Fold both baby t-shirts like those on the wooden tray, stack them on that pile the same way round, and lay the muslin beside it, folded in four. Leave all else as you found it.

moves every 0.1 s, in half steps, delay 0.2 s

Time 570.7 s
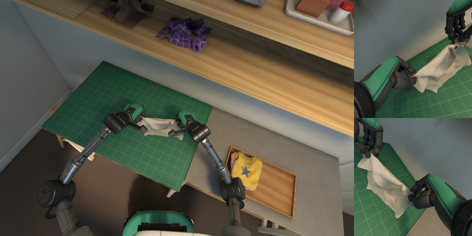C560 R523689346489598516481482597000t516545621i520560625m504559624r487554622l473556609e584700273 L476691351512598514470517406000t515455622i522443626m503442625r487448621l473446609e409684267

R510504466497516505500 L507506464496496495500
R510504466497516505500 L507504464498496496500
R510504466498516503500 L507504467497496498500
R511504469498514503500 L506504468495496497500
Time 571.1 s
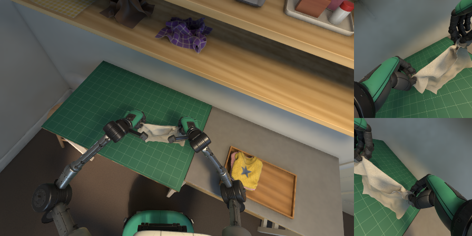C560 R525690339487598516493483598000t516545621i520560625m504559624r487554622l473556609e586704271 L477692343516598512474516405000t515455622i522443626m503442625r487448621l473446609e406685263

R509504472498514503500 L505504470496496495500
R509504472498514503500 L504504472498496496500
R507502474498512503500 L505504474
R507502478498510503500 L506502476497498498500e489494491
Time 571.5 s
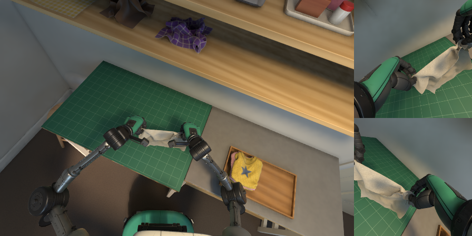C560 R527691333486598516504485599000t516545621i521560625m504559624r487554622l473556609e587706269 L479693336518598511477515404000t515455622i522443626m503442625r487448621l473446609e404686261

R506502480499508502500 L504502479498496496500
R505502484499508502500 L502502482
R504500491
R501500496
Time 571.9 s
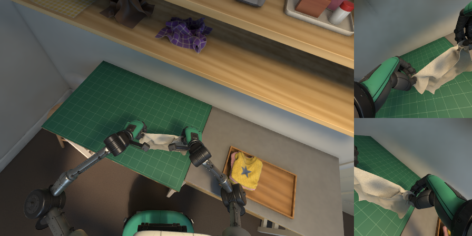C560 R528692328485597516512485598000t516545621i521560625m504559625r487554622l473556609e588708268 L480693331520598510480514403000t515455622i522443626m503442625r487448621l473446609e402686259

R500500500498500499500 L500498500
R500500500
hold
hold
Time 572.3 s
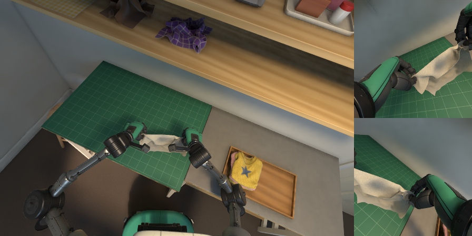C560 R529692327485598516513486598000t516545621i521560625m504559625r487554622l473556609e588709267 L480693331520598510480514403000t515455622i522443626m503442625r487448621l473446609e401686258

hold
hold
hold
hold
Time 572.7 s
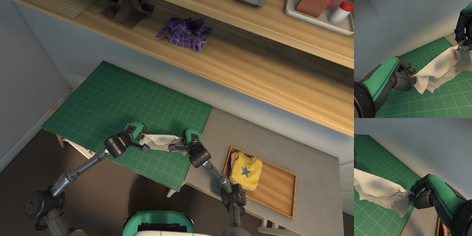C560 R528692327485598516513486598000t516545621i521560625m504559625r487554622l473556609e588708268 L480693331520598510480514403000t515455622i522443626m503442625r487448621l473446609e401686258

hold
hold
hold
hold
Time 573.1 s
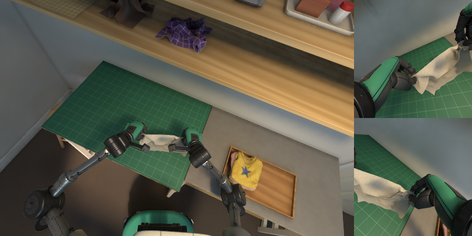C560 R528692327485598516513486598000t516545621i521560625m504559625r487554622l473556609e588708268 L480693331520598510480514403000t515455622i522443626m503442625r487448621l473446609e401686258

hold
hold
hold
hold
hold
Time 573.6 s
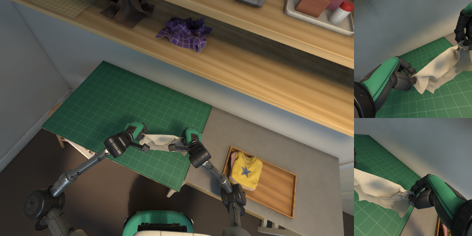C560 R528692327485598516513486598000t516545621i521560625m504559625r487554622l473556609e588708268 L480693331520598510480514403000t515455622i522443626m503442625r487448621l473446609e401686258

hold
hold
hold
hold
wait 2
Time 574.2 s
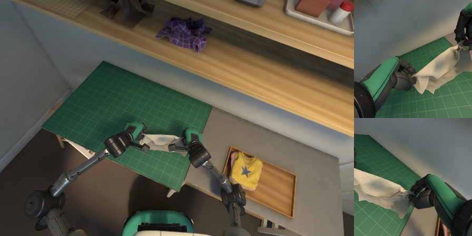C560 R528692327485598516513486598000t516545621i521560625m504559625r487554622l473556609e588708268 L480693331520598510480514403000t515455622i522443626m503442625r487448621l473446609e401686258

hold
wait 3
R500508500 L499508502
R498516503 L498516503498500499500
R497522505 L495520504
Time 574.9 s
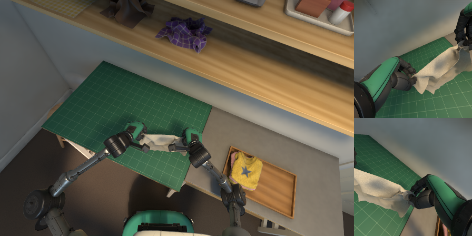C560 R528692327485598516513486598000t516545621i521560625m504559625r487554622l473556609e588708268 L480693331520598510480514403000t515455622i522443626m503442625r487448621l473446609e401686258

R494522506 L494522506
R493522507 L492522509
R491522511 L488520511
R487522513e500502500 L484520514
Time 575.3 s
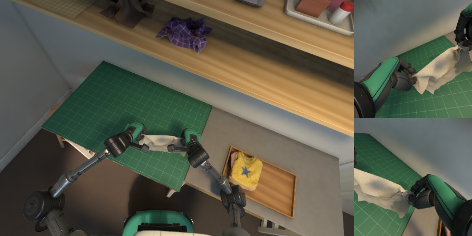C560 R528696328485598515513486598000t516545621i521560625m504559625r487554622l473556609e588710266 L479698331520598509480513403000t515455622i522443626m503442625r487448621l473446609e401687257

R480520516 L480522516
R478518519 L478520519
R474520521 L474520521
R476520522 L475520524
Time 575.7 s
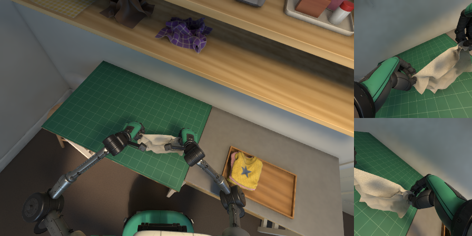C560 R525701331485598515513487598000t516545621i521560625m504559625r487554622l473556609e587711266 L476702334520598509480513403000t515455622i522443626m503442625r487448621l473446609e400689255

R478520524 L476520525
R480518527 L480518527
R482520531 L480518530
R484518532 L482518531
